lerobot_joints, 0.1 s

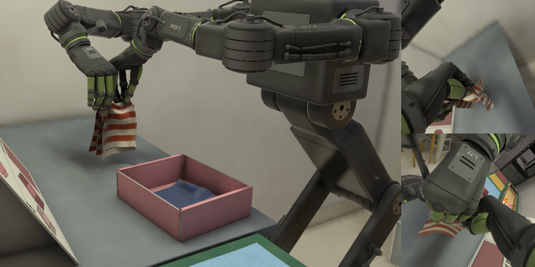R joints 84 38 -76 72 120 -91 -76, 501 -170 167, -3 1 -100, -36 93 2, 0, tips 16 38 124, 25 49 125, 5 49 126, -12 47 122, -28 49 109. L joints 88 -3 -86 87 67 -60 23, 431 -209 163, 12 2 -99, -36 93 -3, 0, tips 13 -40 125, 22 -50 125, 5 -49 127, -12 -47 122, -27 -49 109. Torso joints 370. Base. Camera 888 835 438, -53 -79 -31, -84 54 3
{"right_j1.pos": 83.7, "right_j2.pos": 38.4, "right_j3.pos": -76.0, "right_j4.pos": 71.9, "right_j5.pos": 119.5, "right_j6.pos": -90.5, "right_j7.pos": -75.6, "right_grip.pos": 0, "right_thumb_x.pos": 16.1, "right_thumb_y.pos": 38.4, "right_thumb_z.pos": 123.8, "right_index_x.pos": 25.5, "right_index_y.pos": 49.4, "right_index_z.pos": 125.2, "right_middle_x.pos": 4.5, "right_middle_y.pos": 49.3, "right_middle_z.pos": 125.6, "right_ring_x.pos": -12.2, "right_ring_y.pos": 47.2, "right_ring_z.pos": 122.0, "right_little_x.pos": -28.0, "right_little_y.pos": 49.4, "right_little_z.pos": 109.4, "left_j1.pos": 88.3, "left_j2.pos": -2.6, "left_j3.pos": -86.4, "left_j4.pos": 86.7, "left_j5.pos": 67.1, "left_j6.pos": -59.6, "left_j7.pos": 23.1, "left_grip.pos": 0, "left_thumb_x.pos": 13.3, "left_thumb_y.pos": -39.5, "left_thumb_z.pos": 125.1, "left_index_x.pos": 21.5, "left_index_y.pos": -49.7, "left_index_z.pos": 125.5, "left_middle_x.pos": 4.5, "left_middle_y.pos": -49.3, "left_middle_z.pos": 126.7, "left_ring_x.pos": -12.5, "left_ring_y.pos": -47.2, "left_ring_z.pos": 122.0, "left_little_x.pos": -27.2, "left_little_y.pos": -48.6, "left_little_z.pos": 108.8, "t1.pos": 369.6, "forward.pos": 0.0, "left.pos": 0.0, "turn_left.pos": 0.0}

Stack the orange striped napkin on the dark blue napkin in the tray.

{"right_j1.pos": 84.0, "right_j2.pos": 38.1, "right_j3.pos": -75.9, "right_j4.pos": 74.4, "right_j5.pos": 119.1, "right_j6.pos": -86.1, "right_j7.pos": -68.2, "right_grip.pos": 0, "right_thumb_x.pos": 18.5, "right_thumb_y.pos": 65.3, "right_thumb_z.pos": 111.5, "right_index_x.pos": 19.2, "right_index_y.pos": 35.5, "right_index_z.pos": 118.7, "right_middle_x.pos": 5.0, "right_middle_y.pos": 40.8, "right_middle_z.pos": 121.4, "right_ring_x.pos": -12.2, "right_ring_y.pos": 47.4, "right_ring_z.pos": 122.0, "right_little_x.pos": -27.9, "right_little_y.pos": 49.3, "right_little_z.pos": 109.4, "left_j1.pos": 87.9, "left_j2.pos": 2.9, "left_j3.pos": -84.9, "left_j4.pos": 90.6, "left_j5.pos": 72.3, "left_j6.pos": -58.4, "left_j7.pos": 14.3, "left_grip.pos": 0, "left_thumb_x.pos": 16.1, "left_thumb_y.pos": -56.6, "left_thumb_z.pos": 119.0, "left_index_x.pos": 19.8, "left_index_y.pos": -42.0, "left_index_z.pos": 122.5, "left_middle_x.pos": 4.8, "left_middle_y.pos": -43.2, "left_middle_z.pos": 123.4, "left_ring_x.pos": -12.5, "left_ring_y.pos": -47.5, "left_ring_z.pos": 121.9, "left_little_x.pos": -27.1, "left_little_y.pos": -48.5, "left_little_z.pos": 108.7, "t1.pos": 374.8, "forward.pos": -0.1, "left.pos": 0.0, "turn_left.pos": 0.0}
